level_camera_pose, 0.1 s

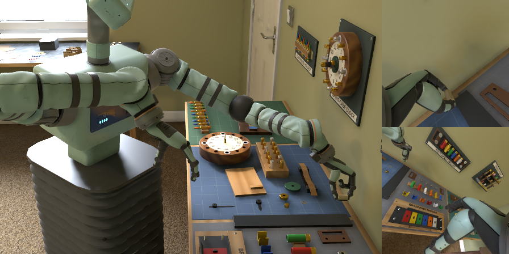R -36 478 804, 0 100 0, 87 -1 -48, 81, tips 13 -10 103, 18 89 104, 3 90 105. L 425 683 997, -1 95 -31, -100 1 4, 9, tips 13 -24 104, 13 -54 105, 5 -36 59. Base. Camera 753, 0 42 91, 100 1 0
R491619451500600500587499452081t500500500i500500500m500500500 L606671499499595469400501504009t500500500i500500500m500500500 B500500500

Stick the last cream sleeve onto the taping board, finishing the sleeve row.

R491619451500600499587499452081 L604662510499595469400500504000t500495499i501505499m500500498
